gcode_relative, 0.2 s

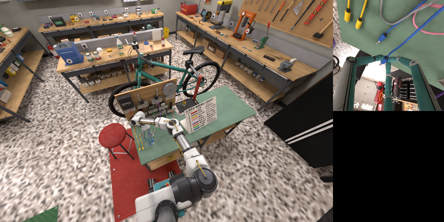R 468 -16 82, -56 -21 -80, 23 -97 10, 6, tips 0 -21 198, 4 2 200, -4 2 200. Base. Camera 14 -26 1165, 57 -17 -80, -30 -95 -1

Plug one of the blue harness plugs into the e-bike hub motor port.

G91 G1 X-9.6 Y3.0 Z42.7 A0.5 B1.1 C1.5 S28.5
M100 (thumb) 0.0 3.6 -1.8
M100 (index) -4.8 -3.0 -3.8
M100 (middle) 4.9 -2.9 -2.9
